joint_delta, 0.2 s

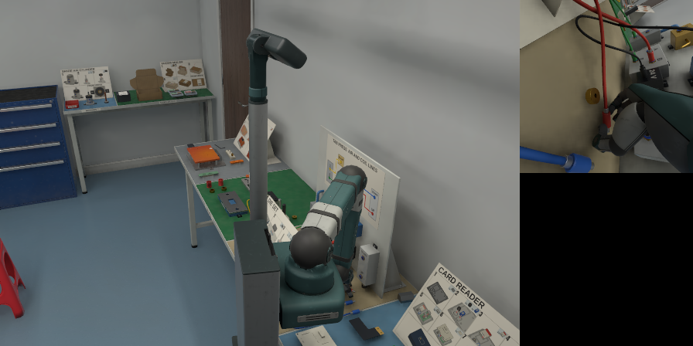R joints -53 74 116 -54 -38, 334 355 851, 42 -5 -90, 13 99 1, 12, tips 18 28 107, 17 66 107, 6 44 74. Torso joints 859. Base. Camera -225 -975 2063, 13 89 -44, 99 -15 0

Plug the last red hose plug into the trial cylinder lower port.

R499493498526536501t500500500i500500500m500500500 B500500500
